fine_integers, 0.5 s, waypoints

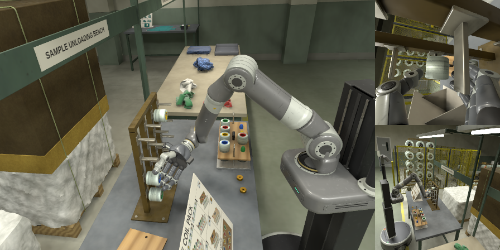R 668 -54 202, 68 70 -22, -6 -25 -97, 67, tips 0 -46 175, 30 44 178, 0 45 178, -30 43 178. Base. Camera 591 766 902, -5 -87 -50, -99 9 -5
66794,-5427,20215,-17514,5748,-6460,6734,0,-4612,17534,3034,4420,17805,0,4452,17804,-3034,4340,17762,0,0,0

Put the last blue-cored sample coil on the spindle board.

66810,-5436,20416,-17515,5751,-6457,4891,0,-3899,17548,3034,3736,17818,0,3757,17816,-3034,3656,17776,15,0,3
